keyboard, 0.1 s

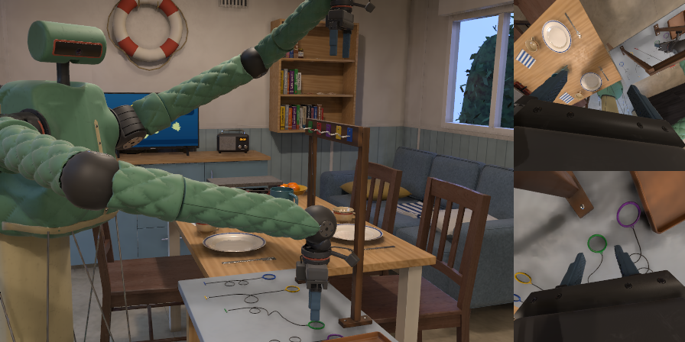R 141 519 1120, -1 100 0, -4 0 -100, 54. L 254 -105 1586, 0 100 0, -46 0 -89, 110. Camera 1322, 0 17 99, 100 -1 0

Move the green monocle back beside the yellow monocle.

R> d1 f3 z3
